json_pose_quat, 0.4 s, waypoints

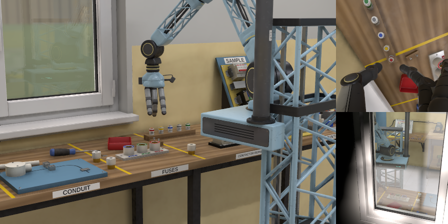R 694 -6 137, -1 0 -100, -83 56 1, 46, tips 0 -38 176, 30 125 157, 0 31 178, -30 125 157. Camera -1004 1473 547, 72 -67 -18, -68 -73 0
{"arm": {"position": [0.694, -0.006, 0.137], "rotation": [0.004, 0.469, -0.883, -0.003], "gripper": 0.046, "thumb": [0.000, -0.038, 0.176], "index": [0.030, 0.125, 0.157], "middle": [0.000, 0.031, 0.178], "ring": [-0.030, 0.125, 0.157]}}

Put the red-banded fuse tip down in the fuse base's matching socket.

{"arm": {"position": [0.699, -0.002, 0.107], "rotation": [0.002, 0.494, -0.870, 0.000], "gripper": 0.041, "thumb": [0.000, -0.036, 0.175], "index": [0.030, 0.125, 0.158], "middle": [0.000, 0.028, 0.178], "ring": [-0.030, 0.125, 0.158]}}
